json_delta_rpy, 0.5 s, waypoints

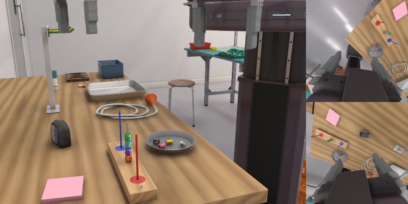R 452 -341 317, 0 0 -100, 0 -100 0, 94. L 413 32 297, 0 0 -100, 0 -100 0, 94. Camera 960 262 344, -78 -57 -28, -59 81 -1

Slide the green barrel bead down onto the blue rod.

{"left": {"position": {"x": 7.7, "y": -19.1, "z": -20.0}, "rotation": {"roll": -2.7, "pitch": -7.5, "yaw": -6.3}, "grip": 0.81}}
